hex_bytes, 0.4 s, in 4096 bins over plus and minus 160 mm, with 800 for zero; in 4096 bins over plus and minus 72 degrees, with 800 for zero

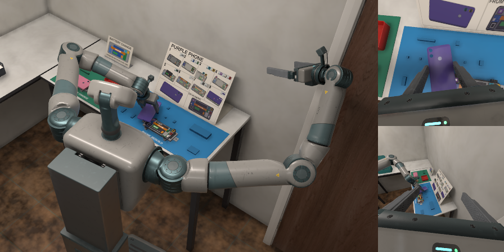R 411 944 1271, -49 44 75, 86 13 49, 128. L -130 1484 1601, 14 90 41, 94 1 -34, 74. Base. Camera 1537, 4 71 70, 100 -5 0

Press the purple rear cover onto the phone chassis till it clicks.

8008008008008008000007129BA78C678800B377C5800800800
